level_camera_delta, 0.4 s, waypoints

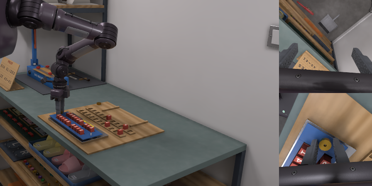R -353 635 1617, 0 100 0, 22 0 98, 30. L -896 319 1827, 0 100 0, -99 0 13, 110. Base. Camera 683, 2 31 95, 100 -5 0

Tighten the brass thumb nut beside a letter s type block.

R500500499500508500470 L500500500 B500500500
